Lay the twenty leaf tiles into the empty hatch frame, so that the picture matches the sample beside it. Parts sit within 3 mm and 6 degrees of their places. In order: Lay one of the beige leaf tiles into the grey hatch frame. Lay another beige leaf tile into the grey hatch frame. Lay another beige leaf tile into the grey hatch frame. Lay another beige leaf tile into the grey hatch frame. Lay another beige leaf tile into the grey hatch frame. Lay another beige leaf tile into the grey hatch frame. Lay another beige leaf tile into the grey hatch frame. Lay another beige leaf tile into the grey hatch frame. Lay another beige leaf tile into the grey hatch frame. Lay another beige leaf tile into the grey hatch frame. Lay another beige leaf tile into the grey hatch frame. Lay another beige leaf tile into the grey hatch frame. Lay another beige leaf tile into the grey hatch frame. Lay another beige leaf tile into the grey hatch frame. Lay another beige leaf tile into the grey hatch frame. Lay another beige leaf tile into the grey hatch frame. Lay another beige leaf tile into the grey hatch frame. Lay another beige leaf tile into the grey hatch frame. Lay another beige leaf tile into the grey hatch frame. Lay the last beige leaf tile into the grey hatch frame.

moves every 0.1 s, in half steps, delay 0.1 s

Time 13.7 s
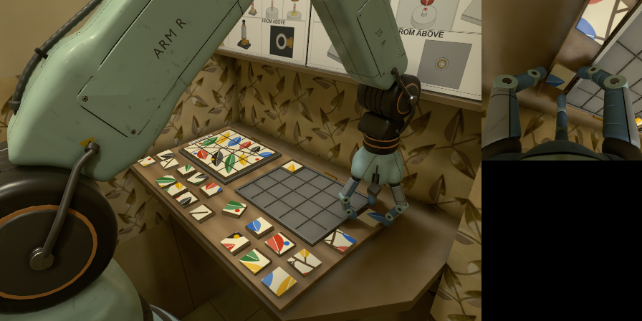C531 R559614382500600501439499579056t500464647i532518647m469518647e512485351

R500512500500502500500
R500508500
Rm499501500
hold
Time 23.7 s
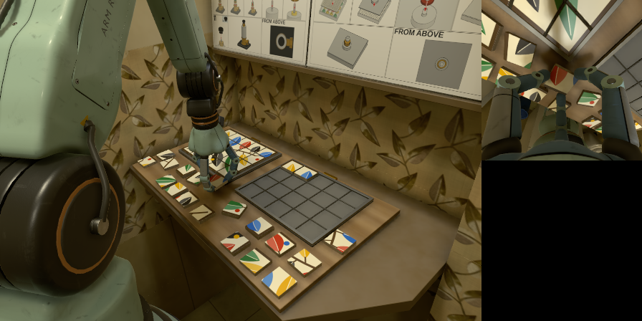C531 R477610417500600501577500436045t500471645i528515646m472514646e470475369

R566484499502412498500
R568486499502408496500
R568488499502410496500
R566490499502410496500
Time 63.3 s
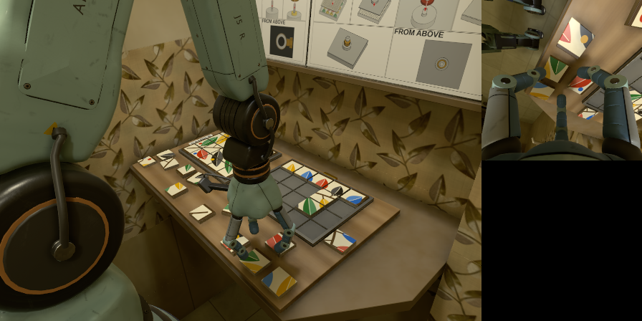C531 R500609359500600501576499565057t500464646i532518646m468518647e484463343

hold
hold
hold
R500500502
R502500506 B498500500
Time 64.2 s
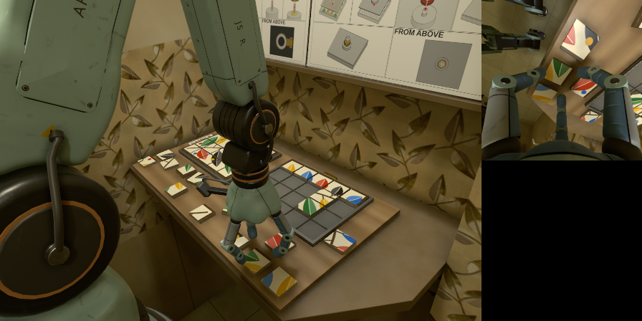C531 R500610359500600500576501565057t500464646i532518646m468518647e484464343

R514500521 B488500500
R511500519 B489500500
R509500513 B491500500
R507500510 B494500500
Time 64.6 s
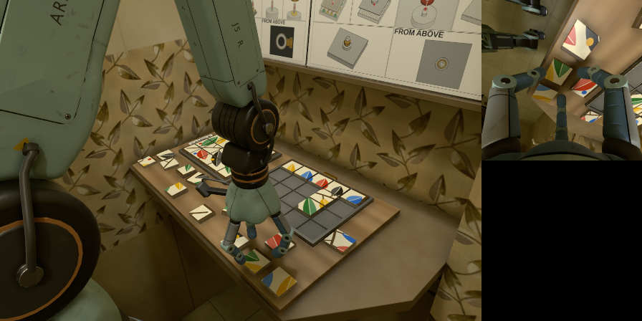C531 R499610358500600500576501565057t500464646i532518646m468518647e481465339

hold
hold
hold
R498504498
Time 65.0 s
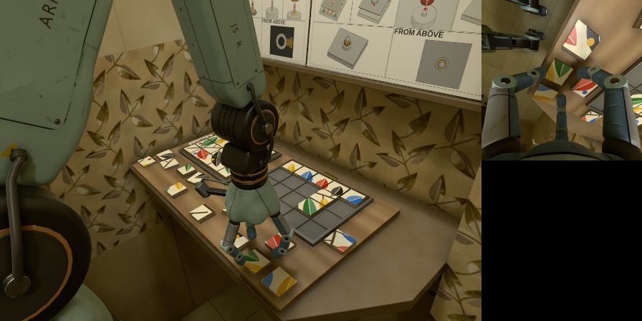C531 R499610358500600500576500565057t500464646i532518646m468518647e481465339

R498508496
R498512496
R498518498
R498522498
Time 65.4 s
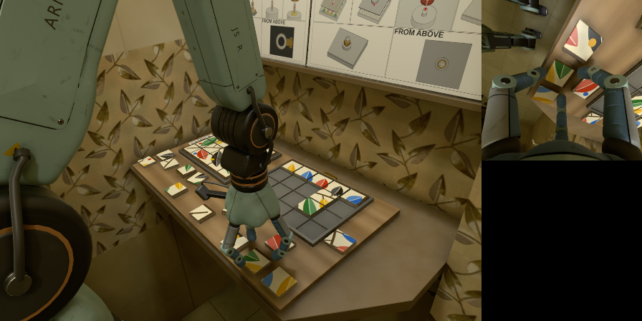C531 R499612358500600500576500565057t500464646i532518646m468518647e482466340

R500522500
R500516500
R500510500
hold
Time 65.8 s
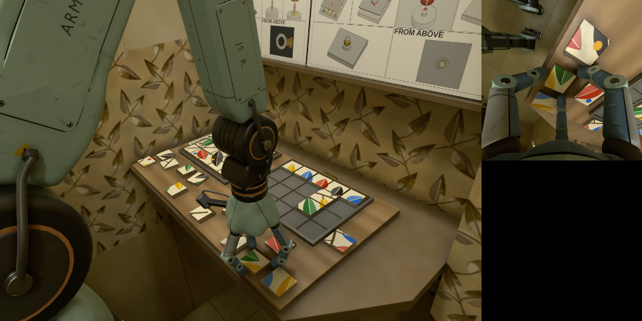C531 R499616358500600500576501565057t500464646i531518646m468518647e485469343

Ri501501501
hold
hold
Rt500511500i491495500m510495500
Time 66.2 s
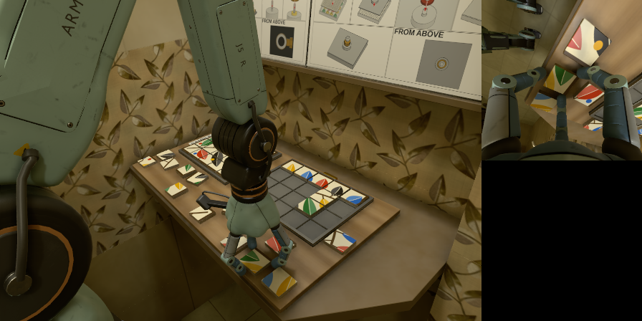C531 R499616358500600500576500565056t500464646i531518646m468518646e485469343

R500504500500500500500
Rt500500501i497499499m503499499
R498506498t500501499i490495497m507497497
Rt500506497i484492494m513493495
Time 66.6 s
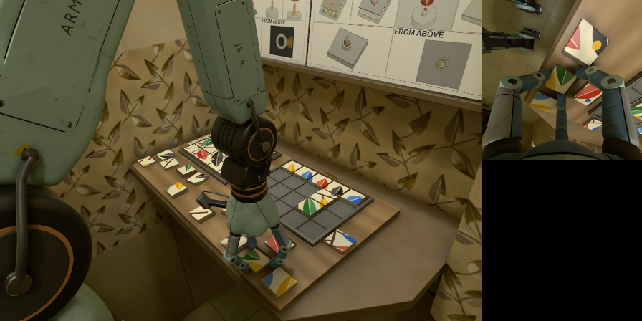C531 R499616358500600501576499565048t500471647i530516647m472516647e485469343

Rt500510496i482490493m516491494
R500498498i483491494
R500488498m516493494
R500480504500498500500
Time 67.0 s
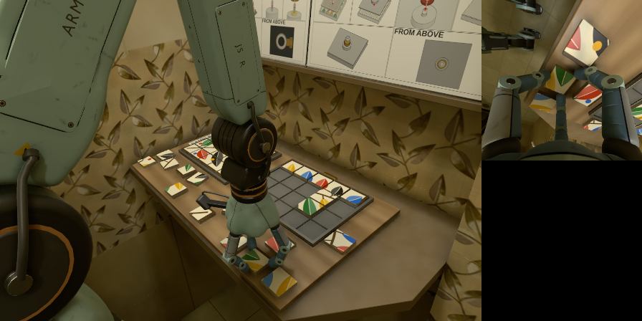C531 R499616358500600500576500565045t500471645i528515646m472514646e485469343

R503474514500492500500
R509472535502478500500
R517474563504460500500
R522476585504446500500
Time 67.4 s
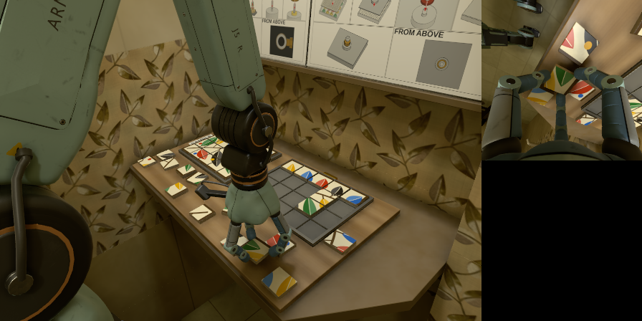C531 R500611362500600501571499571045t500471645i528515646m472514646e482466341

R525478596506438498500
R525482602506436498500
R528484604506436496500
R528490604508434495500
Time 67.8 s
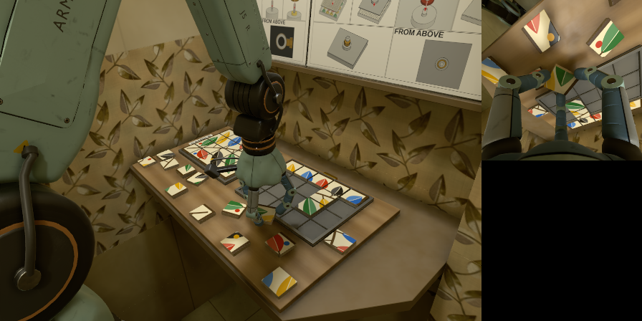C531 R505606385500600505527495596045t500471645i528515646m472514646e481469347

R525494602508434495500
R527498602506434494500
R528504604505434492500
R525510598507438491500
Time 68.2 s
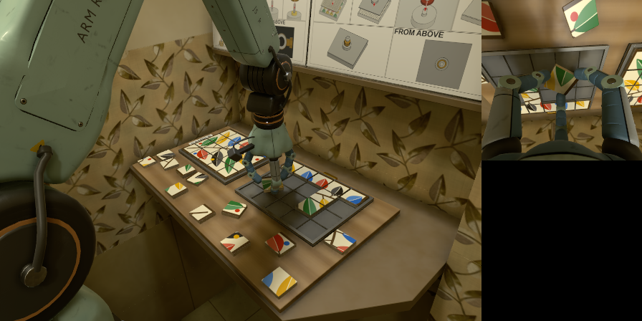C531 R511605405500600509483491598045t500471645i528515646m472514646e482475353

R523512591507444491500t500508497i484493494m517495494
R519516571506456494500
R513518543504472496500
R506518522502486498500
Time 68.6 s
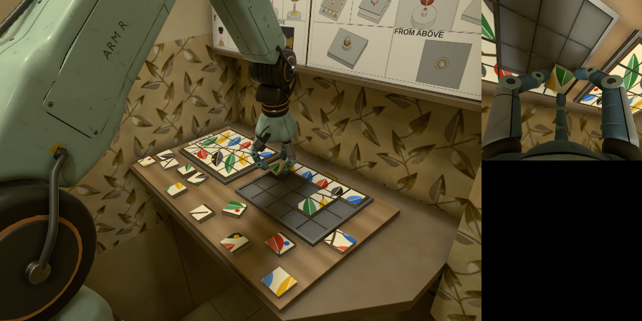C531 R516608426501599513442490581045t500472645i528515646m473515646e486486363

R500514506
R500508500
R500504498502500500500
R500502500
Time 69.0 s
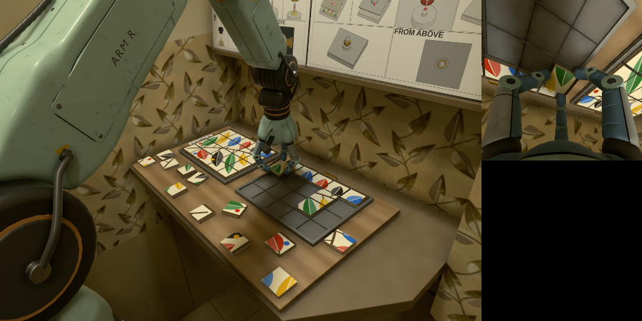C531 R516610428501599514438490578045t500472645i528515646m473515646e486488364

hold
hold
R500506498
R502510496
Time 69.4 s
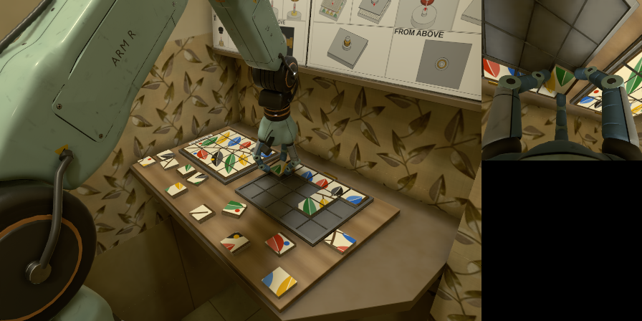C531 R516611428501599514438489578045t500472645i528515646m473515646e486488365

R502512498
R500512498i483494494
R500508500
R500504500
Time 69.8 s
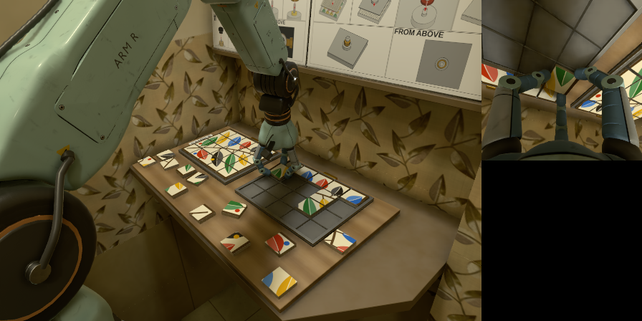C531 R516614427501599514438489578045t500472645i528515646m473515646e487489365

hold
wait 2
Rt500504499i491497498m509497498
Rt500501500i499500500m501500500
Rt500498500i502501500m498501500
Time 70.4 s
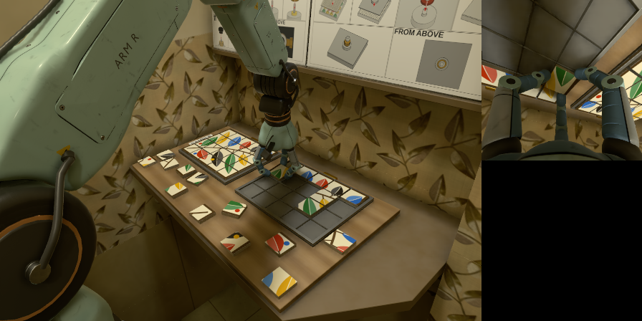C531 R516614427501599514438489578045t500471645i528515646m472515646e487489365

Rt500496500i503501500m497502500
hold
Rt500497500i501501500
Rt500497501m499501500
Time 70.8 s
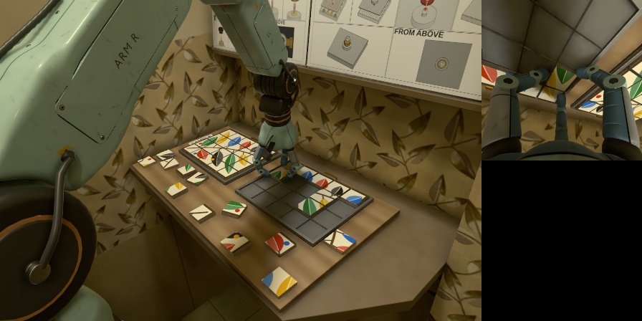C531 R516614427501599514438489578052t500468645i531516646m469517646e487489365

Rt500497501i500501500
R500496500m499501500
R500490500t500498500i501501500
R494482500t500499500
R484476505
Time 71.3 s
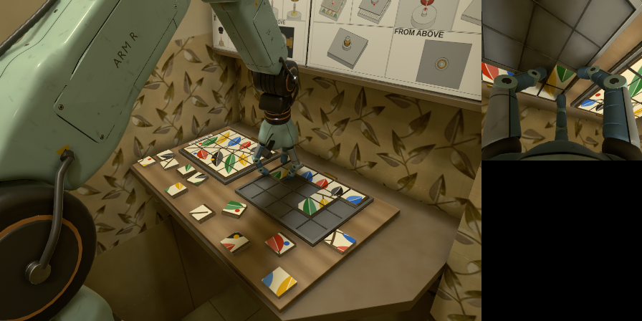C531 R516612427501599514438489578056t500464646i531518646m468518646e487489365

R463476513
R435480523498500500500
R414486528496500500500
R400488533494498502500
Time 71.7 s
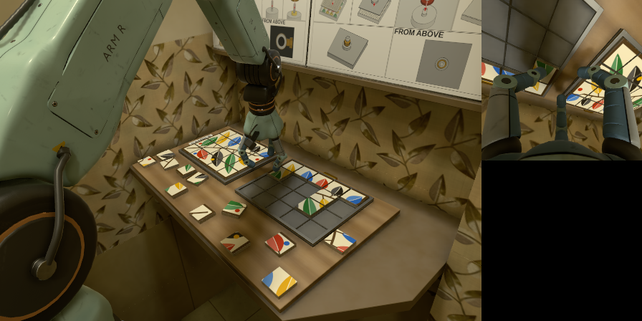C531 R506607431501599513438490578057t500464646i532518646m468518646e482485365

R394488538
R394490538496500500500
R392492536496500500500
R390496536496498502500
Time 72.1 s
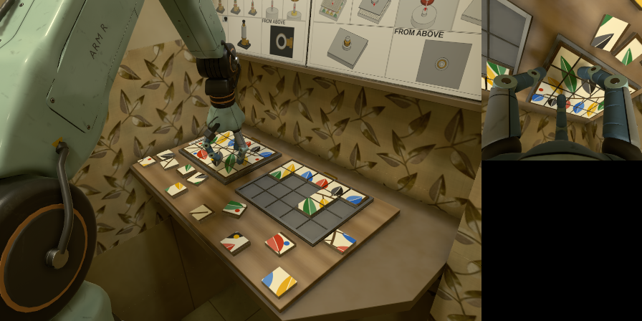C531 R482605438501600510438493578057t500464646i532518646m468518646e471484369

R394498536496498502500
R392500536496498502500
R392502536496498502500
R392506536496498502500
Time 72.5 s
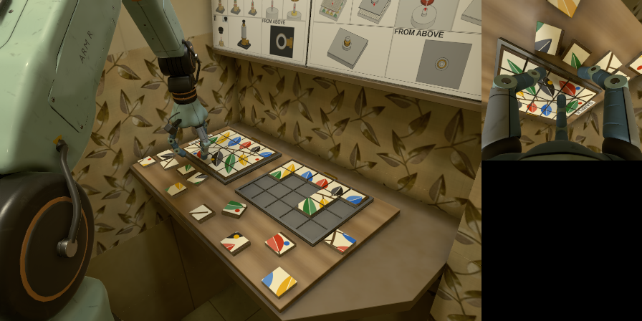C531 R458604446500600507437495577057t500464646i532518646m468518646e459487373

R392510538496500502500
R394512536496500500500
R400514533496498500500
R408514531498498502500
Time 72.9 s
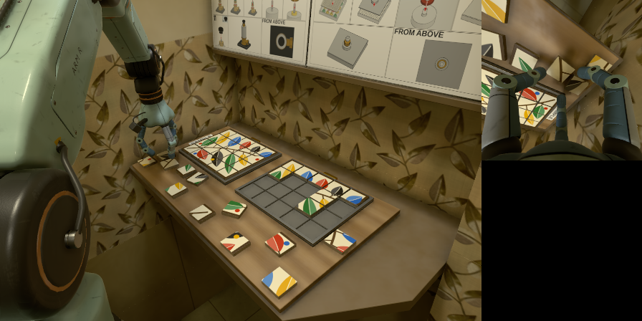C531 R435607454500600503436498577057t500464646i532518646m468518646e447495380

R426516525
R453518515500500502500
R476516508
R494512504
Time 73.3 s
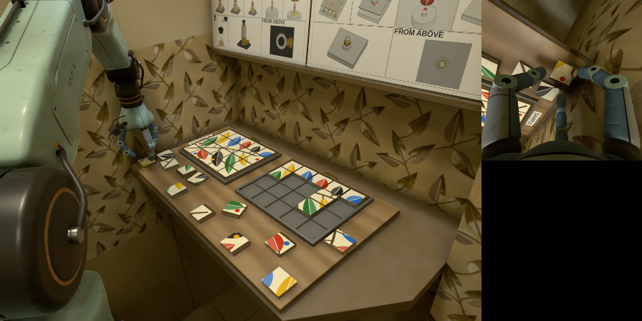C531 R420610458499600502436498577057t500464646i532518646m468518646e439504384

R500508500500500500500
R502504500
R500502500
hold
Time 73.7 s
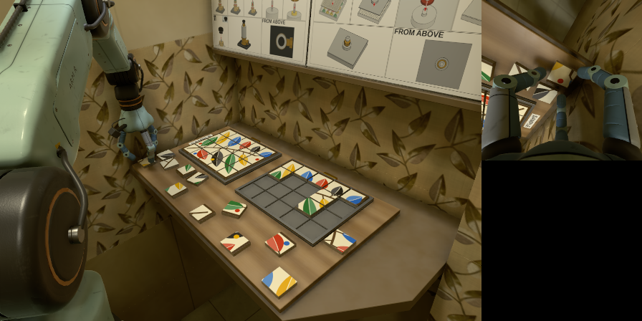C531 R420612458499600501436498577057t500464646i532518646m468518646e438506384

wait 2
R500508502
R498518504
R498520504500498500500
R498516502
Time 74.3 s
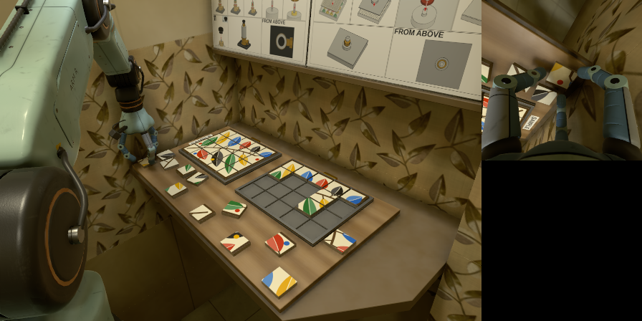C531 R420614459499600501436498577057t500464646i532518646m468518646e438508385

R500512500
R500508500
R500504500
hold
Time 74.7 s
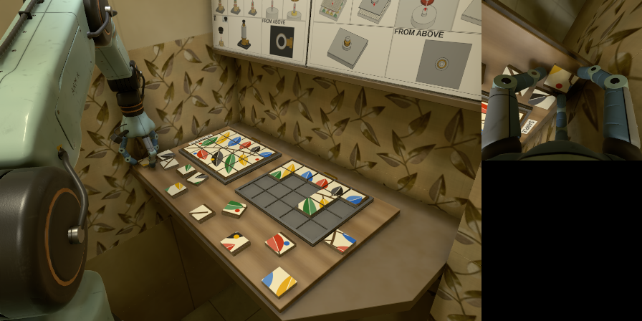C531 R420616459499600501436498576057t500464646i532518646m468518646e438509386

hold
Rt500511500i490495500m510495500
Rt500504499i494497499m506497499
R500504500t500510497i488493496m512494496
Rt500511495i484491493m516492493
R500498500t500511497i484492494m515493494
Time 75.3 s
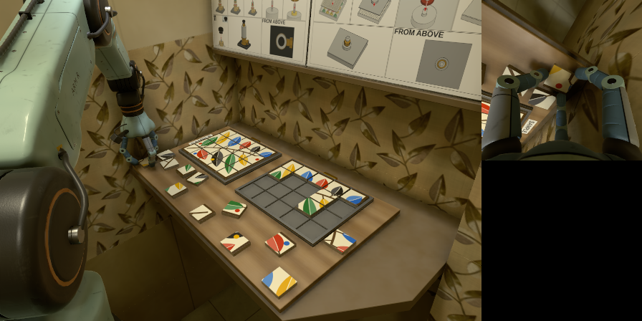C531 R420616459499600501435498576047t500469645i528515646m472515646e438509386

R500488500
R506478498500502500500
R515474491500506500500t500509497
R535474479500514500500
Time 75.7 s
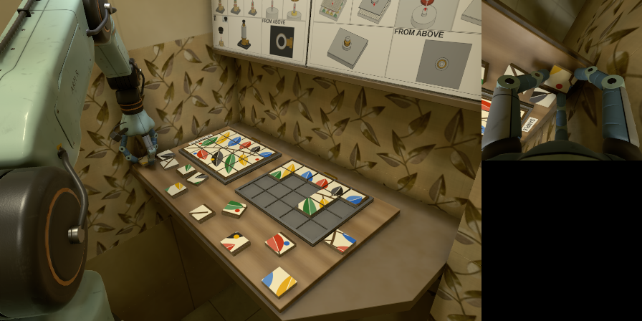C531 R421613459499600501436498577046t500470646i528515646m473515646e439506384

R562480466502522500500
R583482456502530500500
R596484447502536500500
R600486443502536500500
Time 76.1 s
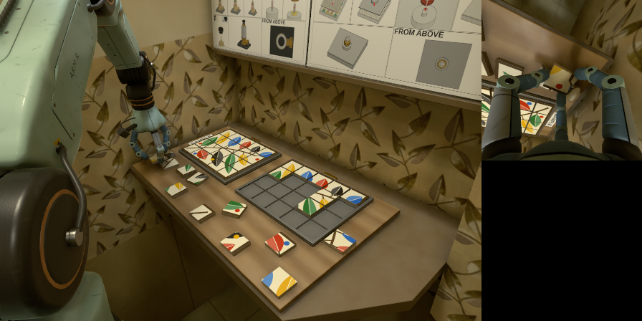C531 R433609452499600503449497586046t500470646i528515646m473515646e445497380

R602486443502538500500
R602486443502538500500
R602488443504538498500
R602490443504538500500i484494495m515494495
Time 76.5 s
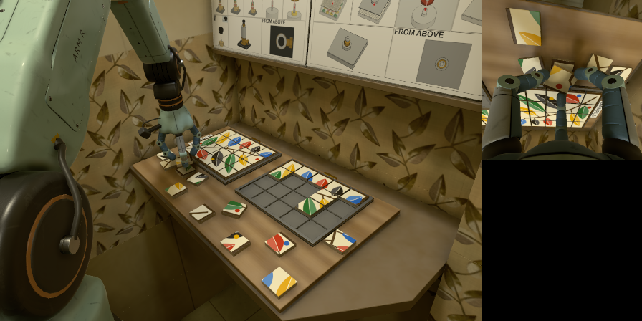C531 R455606440500600505476495597046t500470646i528515646m473515646e457485372

R602492443502536500500
R604494442502538500500
R602496445504538500500
R600496443504536500500
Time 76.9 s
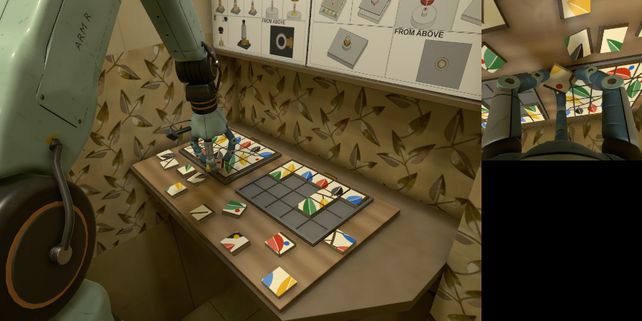C531 R478605427502600508505492600046t500470645i528516646m473515646e467478364

R600498443502536502500
R602500443502538502500
R602502445504538502500
R600504443504538502500
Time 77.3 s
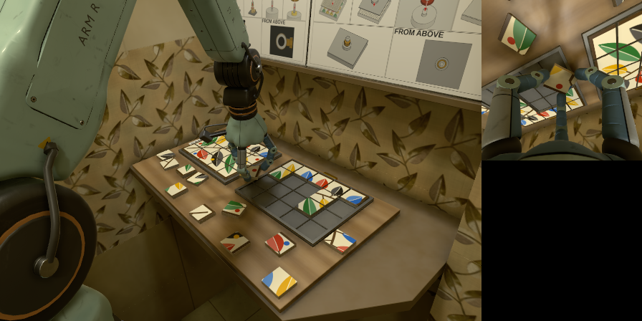C531 R504604413503599511536489593046t500470645i528516646m472515646e480475355

R602506441504538502500
R604508442504536502500
R602508445504536502500
R598508445504536502500
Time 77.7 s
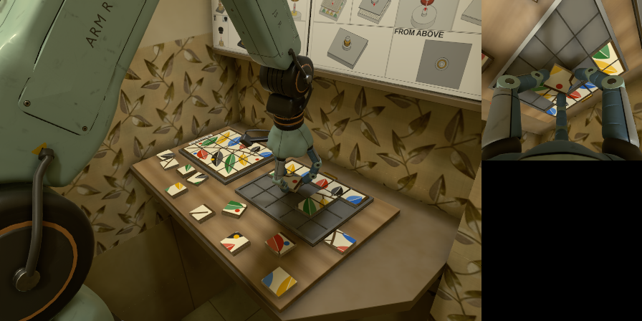C531 R524606402504599513558487580046t500470645i528516646m472515646e488476351

R589510450504532502500
R569512461504526500500
R542512475502516500500
R521512488500508500500i484494494m516494494
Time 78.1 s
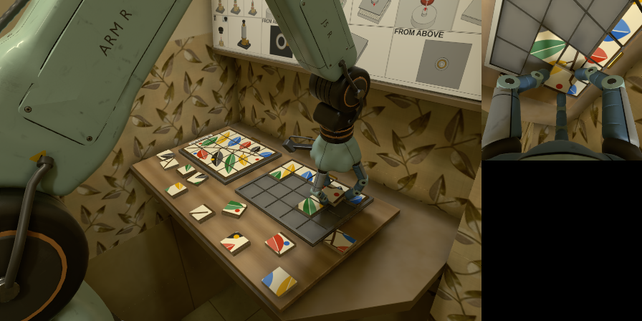C531 R543608392505599516576486563046t500470645i528516646m472515646e498479346

R508512497
R500508500
R498504500
hold
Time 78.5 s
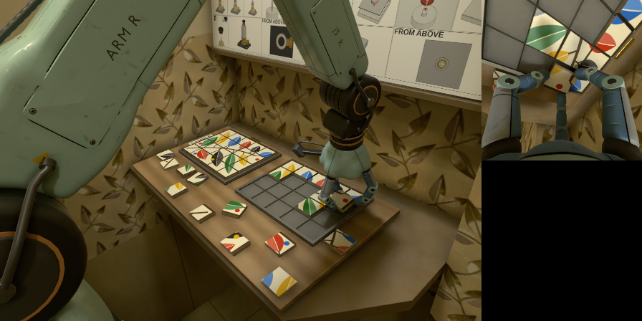C531 R546610390506599515578486560046t500470645i528516646m473515646e500481346

R500502500
hold
hold
hold
R500504500502500498500
